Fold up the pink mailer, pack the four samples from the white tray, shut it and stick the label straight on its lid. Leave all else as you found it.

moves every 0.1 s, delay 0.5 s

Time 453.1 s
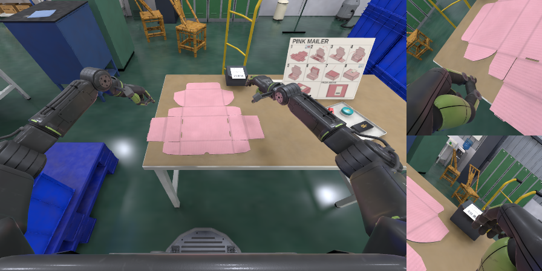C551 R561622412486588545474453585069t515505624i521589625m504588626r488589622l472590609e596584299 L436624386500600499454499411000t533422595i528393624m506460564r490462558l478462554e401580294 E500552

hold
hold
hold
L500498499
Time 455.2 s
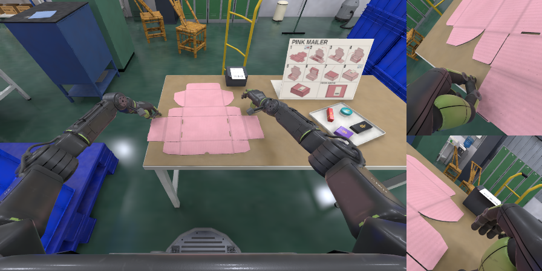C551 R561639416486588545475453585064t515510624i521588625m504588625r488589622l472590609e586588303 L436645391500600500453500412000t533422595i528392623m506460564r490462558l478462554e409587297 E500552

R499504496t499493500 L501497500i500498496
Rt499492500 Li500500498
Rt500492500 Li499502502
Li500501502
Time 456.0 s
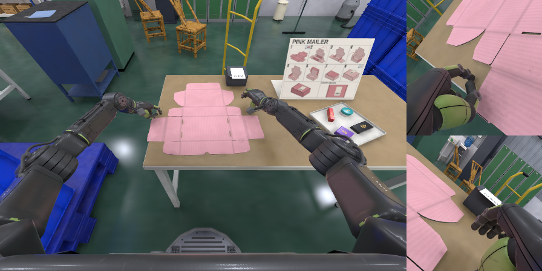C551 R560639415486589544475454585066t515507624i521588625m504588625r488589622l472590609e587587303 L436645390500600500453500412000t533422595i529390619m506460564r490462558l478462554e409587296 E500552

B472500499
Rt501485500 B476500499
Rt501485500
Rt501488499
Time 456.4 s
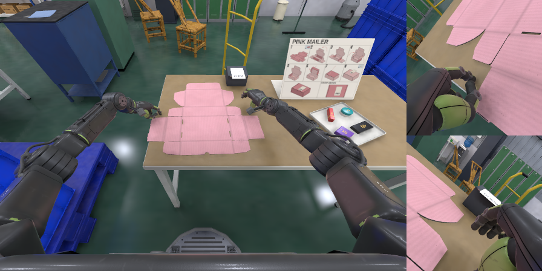C551 R561639415486588545475453585066t515507624i521588625m504588625r488589622l472590609e587587302 L436645390500600500453500412000t533422595i529391621m506460564r490462558l478462554e409587296 E500552

hold
Rt500496499
Rt498503500
Rt497505501
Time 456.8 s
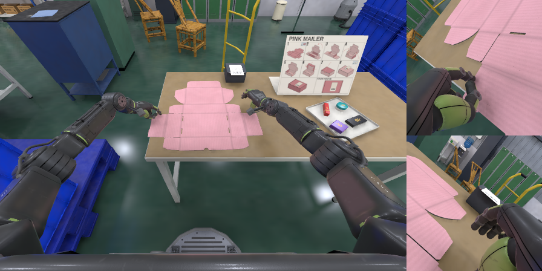C551 R561638416487588545474453584068t515505625i521588625m504588625r488589622l472590609e587588305 L436644390500600501453501412000t533422595i529390621m506460564r490462558l478462554e408587298 E500552

Rt497506501
Rt497507501
Rt496508500
Rt496507500
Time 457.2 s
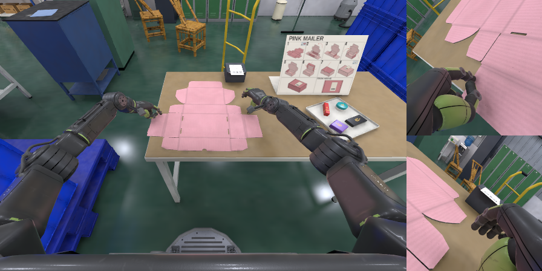C551 R561638416487589543475455585078t518495623i521588625m504588625r488589622l472590609e587586303 L436645391500600500453500412000t533422595i529390621m506460564r490462558l478462554e409587297 E500552

R501499499500500500500t497505500
R503500496501500500500 L502500498i500501500
R504502492t499500500 L503501495
R503502485502500500500t501498500 L502501488
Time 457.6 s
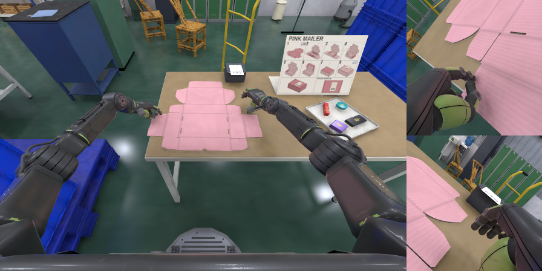C551 R561638416487589543475455585072t516501624i521588625m504588625r488589622l472590609e586586303 L436645391500600500453500412000t533422595i529389621m506460564r490462558l478462554e409587297 E500552

R501502480t501494500 L501500483
R499502475t502492500 L500500479499501500500i500502501
R499502472t502491500 L500500476
R499502470500501500500t502490500 L500500474i500503501
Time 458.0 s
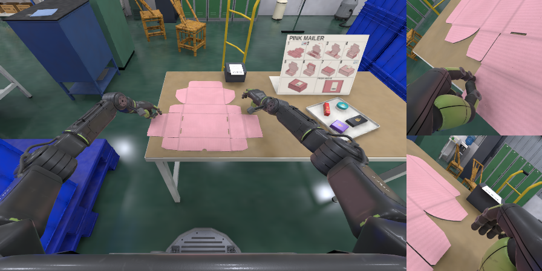C551 R561639414487589543475455585064t513509624i521588625m504588625r488589622l472590609e587587302 L437645390500600500453501412000t533422595i529390621m506460564r490462558l478462554e409587295 E500552

R500502469t502489500 L499500474499501500500
R501502469500501500500t501489500 L499500474i500503501
R501502469500501500500t501489500 L499500473499501501500
R501503471t500489500 L500500475
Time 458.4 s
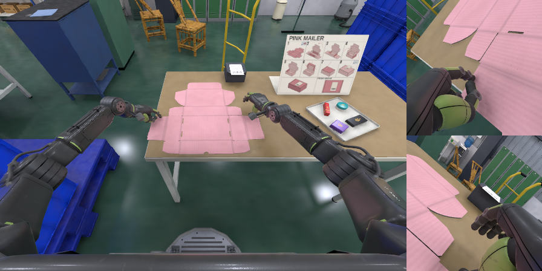C551 R561639405487588545474453585062t514511624i521588625m504588625r488589622l472590609e597592293 L437645382500600501452501412000t533422595i529389621m506460564r490462558l478462554e401589289 E500552

R501504473500501500500 L499500477500501500500i500503502
R501504476t500490499 L499501480
R500504480499501500500 L500501483499501500500
R500504486t501489499 L500500488i500502501
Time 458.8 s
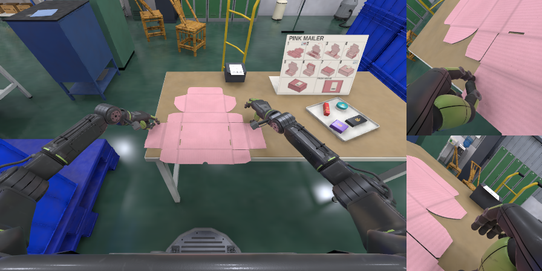C551 R561639394487588545475453585065t515508624i521588625m504588625r488589622l472590609e601599284 L436645372500600500452501412000t533422595i529390621m506460564r490462558l478462554e396589283 E500552

R501504490t501489499 L500501492i500503501
L500501496
hold
hold
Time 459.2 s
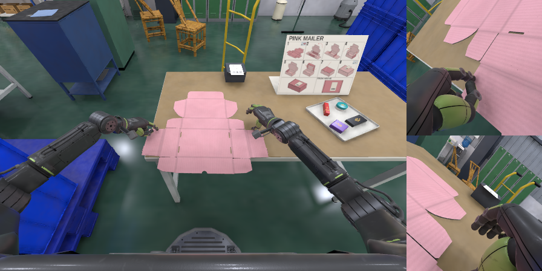C551 R561639384487588546476453585066t515507625i521588625m504588625r488589622l472590609e604604274 L436645363500600501451501413000t533422595i529390622m506460564r490462558l478462554e390588275 E500552

R501504497 L500500496i501504501
R501504496 L500500493
R501504495 L500501490i501503500
R501504494t500489498 L500501489
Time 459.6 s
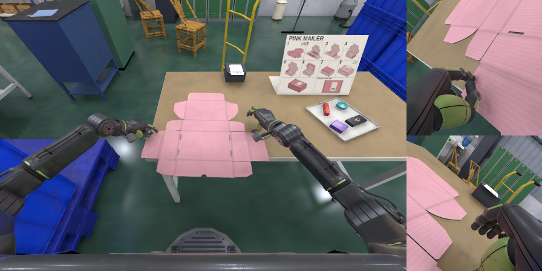C551 R561638381487588545477453585067t515506625i521588625m504588625r488589622l472590609e605605270 L436645361501600501450501413000t533422595i528389621m506460564r490462558l478462554e388588273 E500552

R501504494 L500500490i500503501
L500500493i499504501
R500504497 L500500496
R500504498 Li499504501
Rt499491499 Li499505502
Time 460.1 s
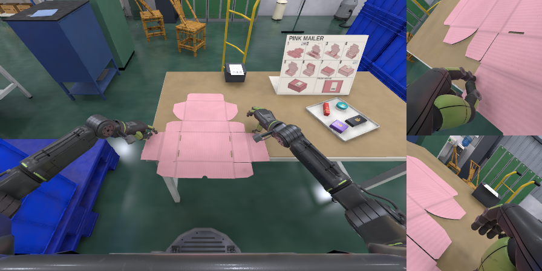C551 R561638380487588545477453585067t515506625i521588625m504588625r488589622l472590609e606605269 L436645358501600501450501413000t533422595i529390621m506460564r490462558l478462554e386587271 E500552

Rt500492499
R501502498t500493499 L500498499
R501491499t500494499 L500488500i499504502
R499479498t500496499 L502477503499501501500
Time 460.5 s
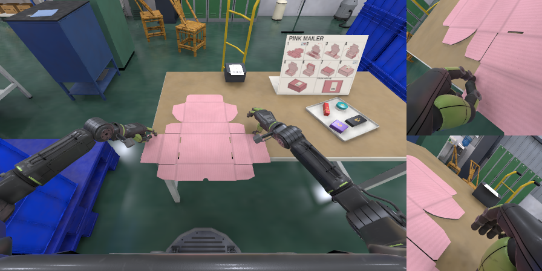C551 R561639379487588545477453585069t515505624i521588625m504588625r488589622l472590609e606605269 L436645356501600501450501413000t533422595i529391621m506460564r490462558l478462554e386587270 E500552

R490473487t500502500 L512473509498506500500i500497500
R482478473t500505501 L522477514496512500500i501496499
R476489463 L529486516494515501500
R474498460t500503501e495514476 L531494516494516501500
R472502458e492515475 L531497517494517500500i500499499
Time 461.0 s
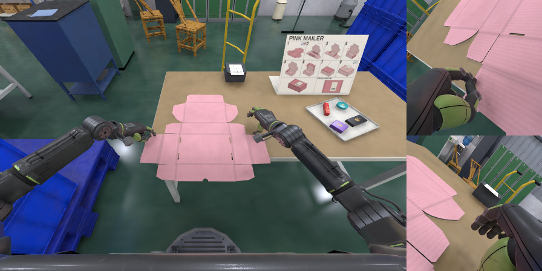C551 R561636379488589545477454585073t515500623i521588625m504588625r488589622l472590609e606605269 L436642356500600500450500413000t533422595i528395623m506460564r490462558l478462554e385586269 E500552

R472503457e489516474 L531497517494517500500
R472503457e487516474 L531497517495516500500
R472502458 L531497517495516500500
R472502457 L531498517495516501500
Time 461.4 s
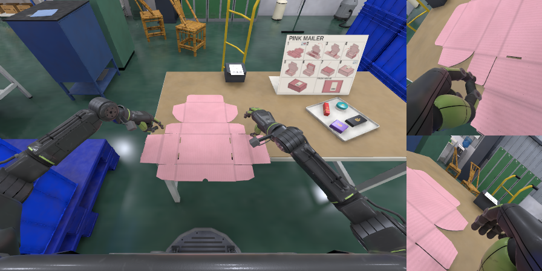C551 R552629367488588545477453585069t515504624i521588625m504588625r488589622l472590609e607607263 L445635362499600493436494424000t533422595i529391622m506460564r490462558l478462554e391585280 E500552

R472503458 L531500516495516501500
R473503458 L527508512496512500500
R472503457 L521516508497508500500
R472504459 L510521503499504501500
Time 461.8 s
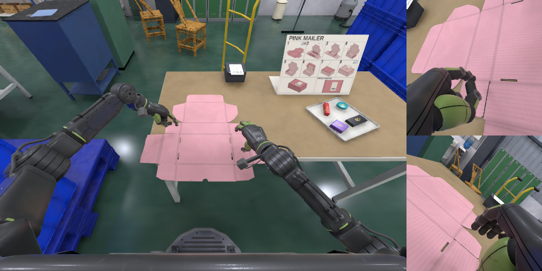C551 R540631348488588545477453585068t515505624i521588625m504588625r488589622l472590609e602614251 L459634369496599484418488443000t533422595i529390621m506460564r490462558l478462554e406585295 E500552

R472509462501500500500e477505466 L504521500
R475523474503500500500e479502467 L498518498
R480535490505500501500e479501474 L496512498
R487532514504500501500e484505500 L496511497
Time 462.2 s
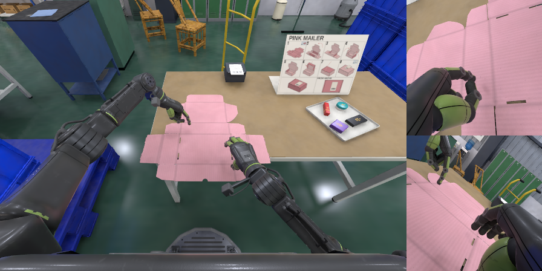C551 R528632330487588545477453585068t515505624i521588625m504588625r488589622l472590609e594620237 L471636375492597478409484463000t533422595i529390621m506460564r490462558l478462554e427580308 E500552

R494519532502500501500 L498510498499500502500
R499491526 Li498503502
R501467510
R501455504 Li498505502
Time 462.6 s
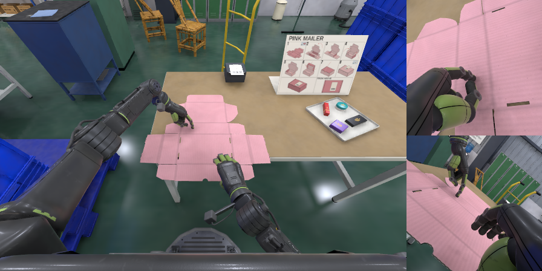C551 R517639317487587548477450583068t515505624i521588625m504588625r488589622l472590609e584623222 L473643377492597478408484465000t533422595i530389621m506460564r490462558l478462554e436580311 E500552

R500454505t500504500 Li498505502
R500455509e499503531 Li498506503
R500456513t499504500 Li498508503
R500458517500499500500t499503501
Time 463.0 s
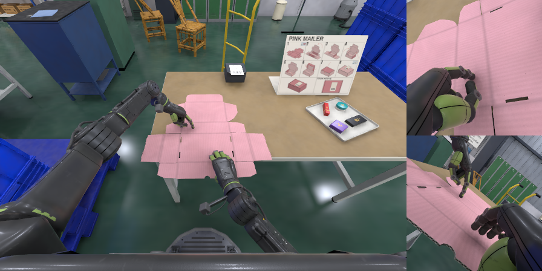C551 R514640326486585551478447582071t515502624i521588625m504588625r488589622l472590609e580625228 L473644377494598479407487465000t533422595i530386620m506460564r490462558l478462554e435581311 E500552

R500459520 Li498509503
R500462524
R500464527 Li497509503
R500467530e491488547
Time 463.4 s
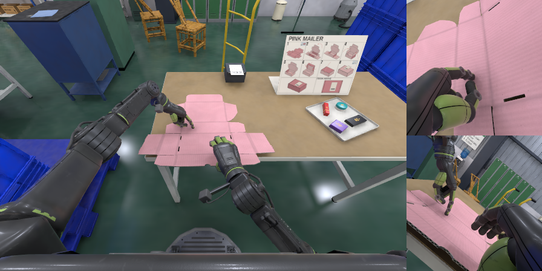C551 R514623329486585551478447582068t515505624i521588625m504588625r488589622l472590609e579626237 L473644377494598479407487465000t533422595i529386620m506460564r490462558l478462554e435581311 E500552

R500470531e502481550 Li497510503
R500475528e504481542 Li497510504
R500482521e500486527 Li497510504
R500489512e498493513 Li497510504
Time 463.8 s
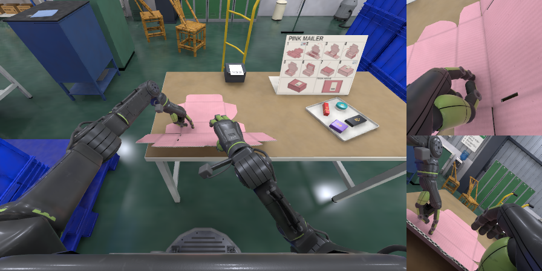C551 R514606339486585551477447582068t515506625i521588625m504588625r488589622l472590609e574625255 L473644377495598479407487465000t533422595i530388620m506460564r490462558l478462554e435581311 E500552

Re499498504 Li497511503
Li497510503
R501500498t500503499 Li497511503
R501505491 L496509496
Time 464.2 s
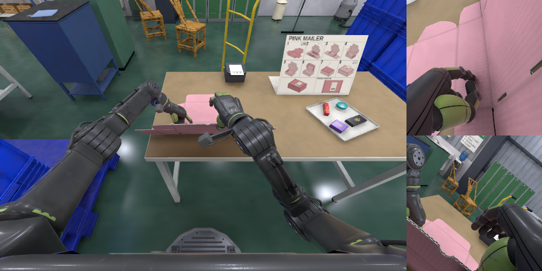C551 R514594351486585551478447582068t515505625i521588625m504588625r488589622l472590609e573619275 L473644377495598479407487465000t533422595i529389621m506460564r490462558l478462554e435581310 E500552

R500512483
R500518476t500501500e500515471 Li496512504
R500522472e501516464
R500526471
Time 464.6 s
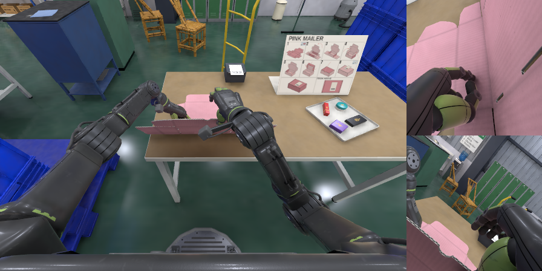C551 R514593353486585551478447582068t515506625i521588625m504588625r488589622l472590609e573617278 L473644377495598479407487465000t533422595i529389621m506460564r490462558l478462554e435581310 E500552

R500528473 L496507496
R500531477t500501500 L498495497i497513504
R500532480 L499483497
R500531483t500500501 L502478490502500502500
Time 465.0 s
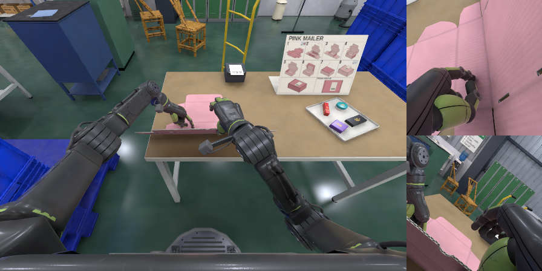C551 R514599345486585551478447582067t515506624i521588625m504588625r488589622l472590609e573621271 L473643377495598479407488465000t533422595i529389621m506460564r490462558l478462554e435581310 E500552

R500527486 L506480480505500500500i502494498e464508486
R499526487 L506484474506499499500i503490497e463509483
R500529489t500499500 L508489469508499497500i503491497e463513478
R501535491 L510497461510499495500e461518470
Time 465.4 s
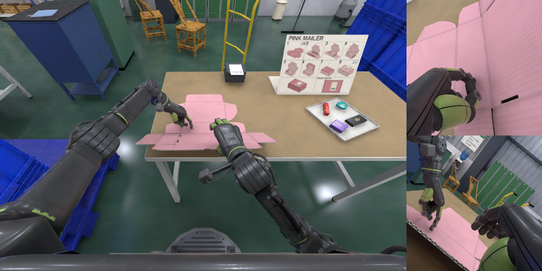C551 R514612334486585551477447582067t515507624i521588625m504588625r488589622l472590609e577625253 L473642376492597478407485465000t533422595i526398624m506460564r490462558l478462554e434581310 E500552

R500536493 L509505460509499495500i500498499
R500535495e500498484 L507514469507500496500i500499500
R501532494500501500500e500498485 L505523480505500498500
R504526487 L501526491502500499500
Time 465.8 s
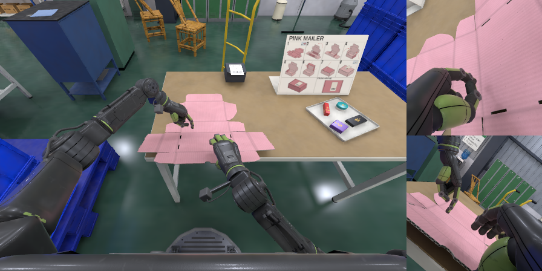C551 R514625328486585551477447582067t515506625i521588625m504588625r488589622l472590609e581625239 L476634368493599486408489464000t533422595i528393622m506460564r490462558l478462554e421584305 E500552

R509513479499499500500 L498523497
R519491475497498499500 L496517498
R528475480495496498500 L496512497
R534469496492493497500 L498511497
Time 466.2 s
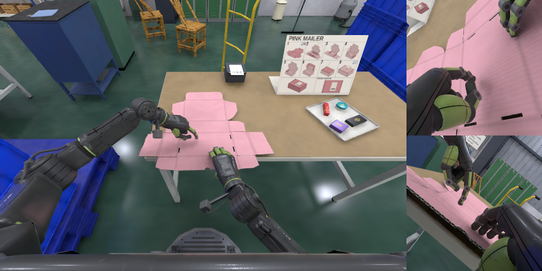C551 R514640326486585551477447582068t515505625i521588625m504588625r488589622l472590609e582625230 L480638355499600499407499462000t533422595i529390621m506460564r490462558l478462554e408591293 E500552

R535472512489491496500 Li499505502
R531481522487490495500 L500509499
R528489528486490493500 Li500506502
R525495531486490492500 Li499506503
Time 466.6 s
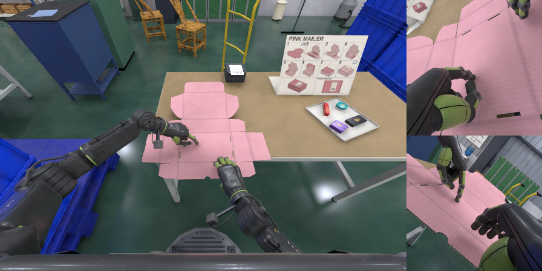C551 R520642317486586548475450583068t515505625i521588625m504588625r488589622l472590609e587621223 L479646354502600501408502462000t533422595i530387620m506460564r490462558l478462554e407595289 E500552

R524498531486490493500t500501500i500498500m500499500r500499500 Li499506503
R523498532487489493500t500506500i500496500m500498500 Li499507503
R520498532489487494500t500501500i500498500m500499500r500498500l500499500 Li499508503
R516498532492485495500t501511499i500493500m500496500 Li499509503
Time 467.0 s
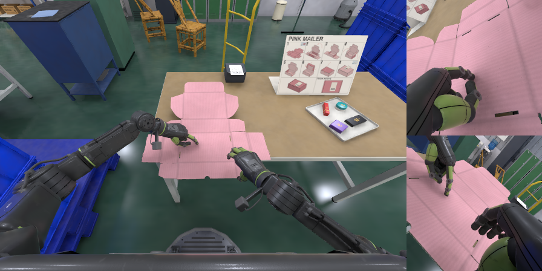C551 R535632324488595529459469586068t515505625i521588625m504588625r488589622l472590609e613606245 L479646354504600501408504462000t533422595i529387620m506460564r490462558l478462554e406595288 E500552

R512498531496483496500t500501499i500498500m500499500r500498500l500498500
R508498529500482497500t500499500i500501500m500499501 Li498509503
R506499528503482498500t500497500i500502500m500499500r500497500l500498500 Li498510503
R505500528504482499500t500499500m500498500
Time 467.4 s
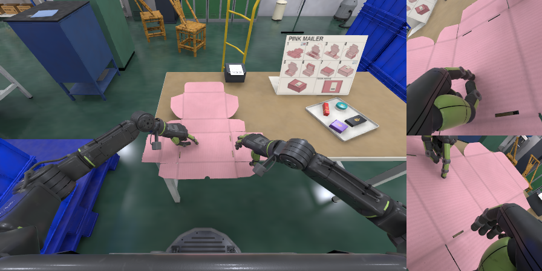C551 R545632335496599511445489583063t515508625i521586625m504587625r488588622l472590609e618597260 L479646354504600501408504462000t533422595i529387620m506460564r490462558l478462554e406596288 E500552

R504500530506483501500t500502500i500499500m500499500r500497500l500498500 Li498510504
R503501532508484503500t500509500i500495500m500498500
R502502533510486506500t500503500i500499500m500499500l500498500 Li498510504
R501502533512489508500t500499500i500499500m500498500 Li498511504
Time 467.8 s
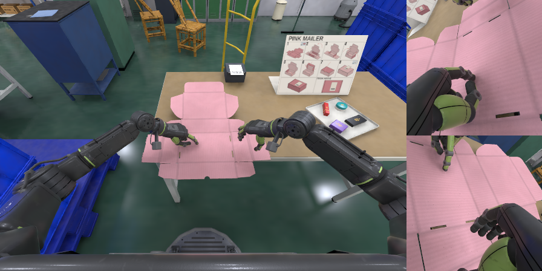C551 R551632350500600506423496564060t515510624i521584625m504585625r488586622l472587609e616590274 L479646354504600501408505462000t533422595i529388620m506460564r490462558l478462554e406596288 E500552

R501504532513491510500t500497500r500499500
R501504532513492511500
R501504529512493510500m500499500 Li498511504
R500502525511494508500 Li498512504
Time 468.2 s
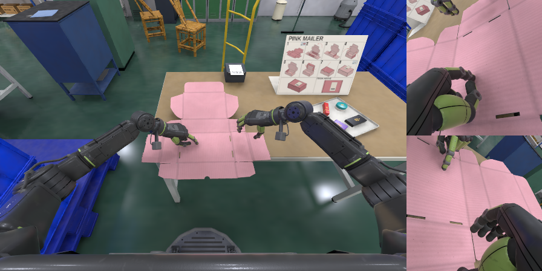C551 R552632362495599514411489545053t515514624i521581625m504583625r488583622l472585609e612591280 L479646354505600501408505462000t533422595i529388621m506460564r490462558l478462554e406596288 E500552

R500502517508496506500
R500501508504498503500 Li498511503
Li497511503
hold
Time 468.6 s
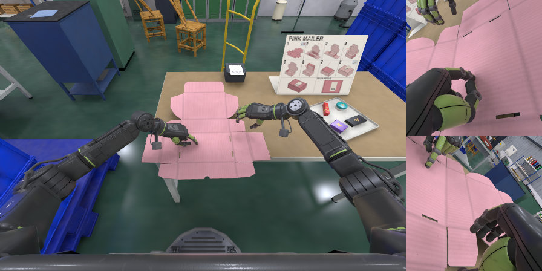C551 R551634377476593529410468528054t515512624i521582625m504582625r488582622l472584609e603595286 L479646354505600502408505462000t533422595i529389621m506460564r490462558l478462554e406596288 E500552

Li497512504
hold
hold
R500500501 Li498513504
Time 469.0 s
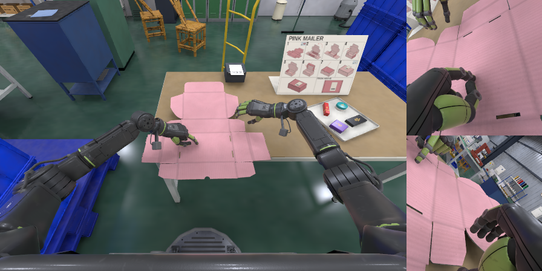C551 R551634384468587536411459520054t515512624i521582625m504582625r488582622l472584609e595596291 L479646353505600501408505462000t533422595i529389621m506460564r490462558l478462554e406596288 E500552

hold
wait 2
R498505503500498500500
R496510506500497500500 Li497514504
R491512507500497500500
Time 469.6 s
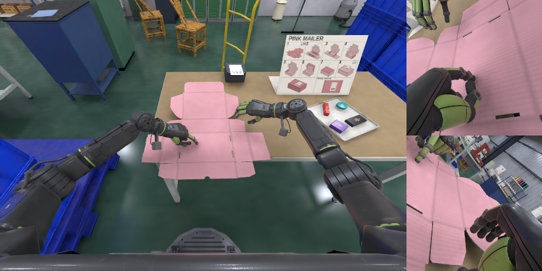C551 R551635384468588536411459520054t515512624i521582625m504581625r488582622l472584609e595596291 L479646353505600501408505462000t533422595i529389621m506460564r490462558l478462554e406596288 E500552

R488510506500497500500t500501500r500498500l500498500
R488500500500498499500t500506500i500497500m500498500 Li498514504
R490488494500500498500t501512499i500494500m500497500r500494500l500494500
R492484490499501497500t501518497i500491499m500495499
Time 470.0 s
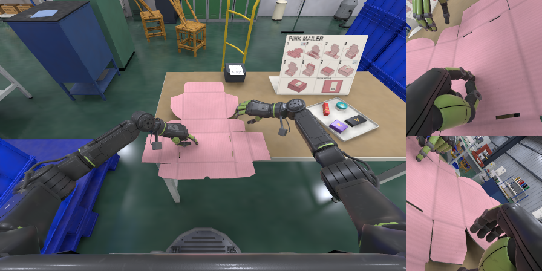C551 R550637385467588535411459518054t515512624i521582625m504581625r488582622l472584609e592596294 L479646354505600501408505462000t533422595i529389621m506460564r490462558l478462554e406596288 E500552

R492484490499501497500t501514498i500494499m500497499
R492487491499501496500t501510498i500496499
R492489492498501495500t501502500i500499500
R491491492498501495500t501503499i500499500e510494499 L496510497
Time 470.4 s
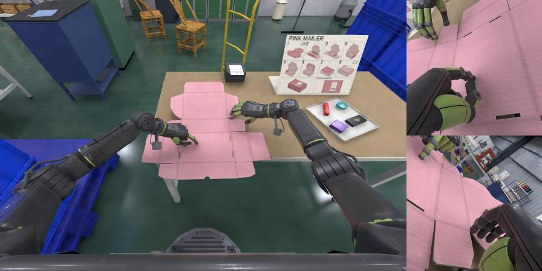C551 R546638386467588534410460516052t515514624i521580625m504580625r488580622l472582609e588595296 L479646353505600501408505462000t533422595i529390621m506460564r490462558l478462554e406596288 E500552

R491492493498502494500t501500500i500501500
R491493493498502493500t501503499i500499500
R490495493498502493500t501500500i500501500
R489497493498502492500t501502500i500499500
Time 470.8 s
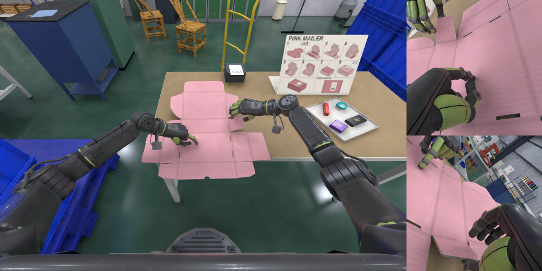C551 R543632382474591533408466518031t515529622i521572624m504577624r488576622l472578609e594595292 L479646353505600501408505462000t533422595i529390621m506460564r490462558l478462554e406596288 E500552

R489498493498502491500t501500500i500501500 Li497514504
R490499493498501492500t501503500i500499500
R491499494498499493500t501500500i500501500
R493499495500496493500t501503499i500499500
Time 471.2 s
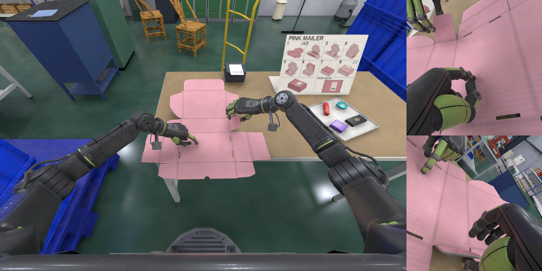C551 R540630379482593531406475521031t515529622i521572624m504577624r488576622l472578609e597593292 L479646353505600501408505462000t533422595i529390621m506460564r490462558l478462554e406595288 E500552

R496500495501494494500t501500500i500501500 Li498515504
R498500496502492496500t501502499i500499500
R499500496503490497500t500499500i500501500
R500500496503490497500t500502500i500499500
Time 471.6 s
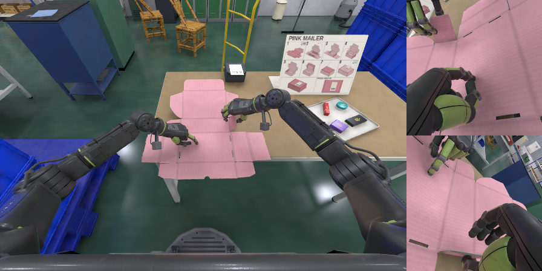C551 R535629376496596528403489523030t515529622i521572624m504577624r488576622l472578609e597590295 L479646353505600501408505462000t533422595i528390621m506460564r490462558l478462554e406595288 E500552

R500500497502490496500t500500501i500501500
R500500497502491497500t501503500i500499500
R499499498502493498500t501504499i500499500m500499500
R500500498t501512497i500491499m500491500r500497500l500497500
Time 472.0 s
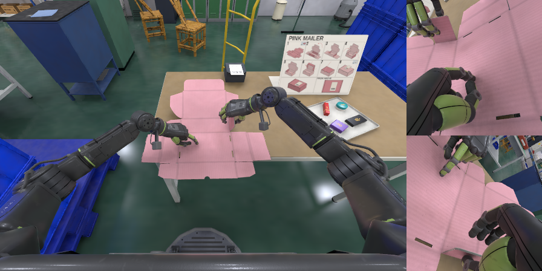C551 R535630375499595531401495512030t516529622i521572624m504577624r488576622l472578609e596589296 L479646353505600502408505462000t533422595i529390621m506460564r490462558l478462554e406595288 E500552

Ri500491499r500492500l500492500
Rt501509497i500492499m500492499r500492500l500492500
Rt501507498i500494499m500494499r500492500l501492500
Rt501506499r500494500l501495500
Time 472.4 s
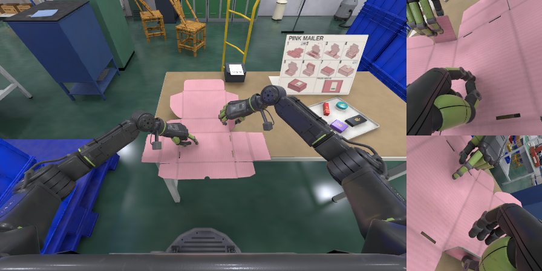C551 R535630374499594534400500498029t515530623i521572624m504577624r488576622l472578609e596588297 L479646353505600502408505462000t533422595i529390621m506460564r490462558l478462554e406595288 E500552

Rt500505499i500497500m500497500l500496500
Rt500505499i500497500m500497500r500497500l500497500
Rt500505499i500496500m500496500r500497500l500496500
Rr500497500
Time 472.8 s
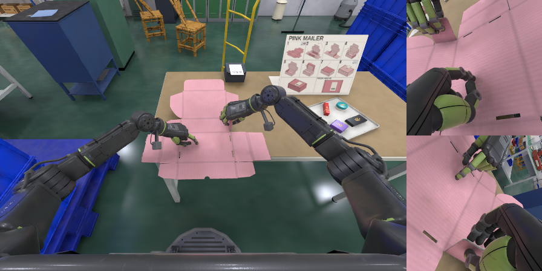C551 R535630373499594534400500498009t516540620i521562623m504566624r488567622l472569609e596588297 L479646353505600502408505462000t533422595i529390621m506460564r490462558l478462554e406595288 E500552

Rt501506498i500495499m500497500r500496500l500497500
Rt501506498m500497500l500497500
Rt501507498i499494499r500497500l500497500
R500500496i499494498m500498499 Li498516505
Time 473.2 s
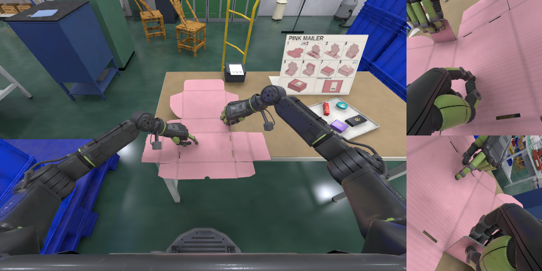C551 R535630373499594534400500498002t516543620i521559623m504563624r488563622l472565609e596588297 L479646353505600502408505462000t533422595i529390621m506460564r490462558l478462554e406595288 E500552

R500501490t501508497i499493498m500497499r500497499l500498500
R500504483t501509497l500498500
R499508478500501499500m500498500
R498512477499505498500t502510496 Li497515504
